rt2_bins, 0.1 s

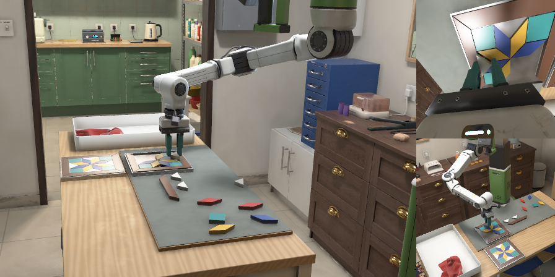R 705 317 52, 0 0 -100, 50 87 0, 27. Base. Camera -450 1380 565, 66 -70 -28, -72 -69 2

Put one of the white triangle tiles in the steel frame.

0 128 128 126 128 128 128 192 128 128 128
